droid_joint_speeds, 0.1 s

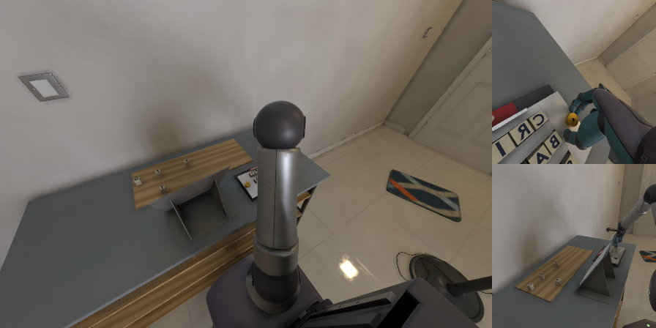R joints 29 31 -17 102 -26 16 50, 435 -391 791, -1 1 -100, 37 -93 -1, 36, tips 15 21 124, 24 72 125, 6 72 125, -10 40 66, -22 39 59. Torso joints 521. Base. Head -31 44. Camera 12 111 1410, 61 -36 -70, -51 -86 0

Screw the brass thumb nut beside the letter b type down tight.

[1.37, 0.06, 1.38, -0.04, 0.61, -0.09, -1.95, 0.63, 0.000, 0.000, 0.000, 0.000, 0.000, 0.000, 0.000, 0.000, 0.000, 0.000, 0.000, 0.000, 0.000, 0.000, 0.000, 0.001, 0.000, 0.000, 0.00, 0.00, 0.00]
